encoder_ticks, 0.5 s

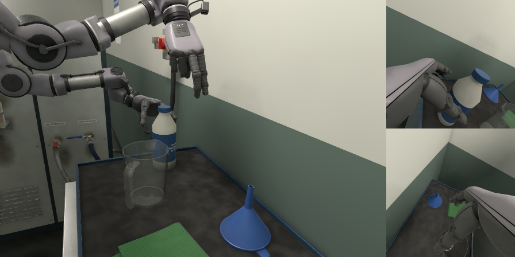R joints 50 -19 64 -43 -112 99, 629 -182 1284, 19 17 -97, -14 -97 -20, 96, tips 15 -12 123, 26 104 125, 5 106 126, -11 40 66, -27 38 59. L joints 22 -1 74 57 -55 7, 622 76 1109, 1 -88 -48, -100 -1 0, 96, tips 15 11 123, 26 -106 124, 5 -105 125, -16 -105 121, -40 -101 104. Torso joints 722. Camera 373 -718 1371, 41 85 -33, 91 -42 4
2620,1829,2772,1561,769,3178,96,15,-12,123,26,104,125,5,106,126,-11,40,66,-27,38,59,2303,2042,2889,2692,1418,2132,96,15,11,123,26,-106,124,5,-105,125,-16,-105,121,-40,-101,104,722

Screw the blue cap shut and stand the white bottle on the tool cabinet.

2620,1829,2772,1561,769,3178,96,15,-12,123,26,105,125,5,106,125,-12,40,65,-27,38,59,2301,2091,2926,2726,1388,2160,96,15,13,123,26,-106,124,5,-106,125,-16,-107,121,-40,-103,103,722
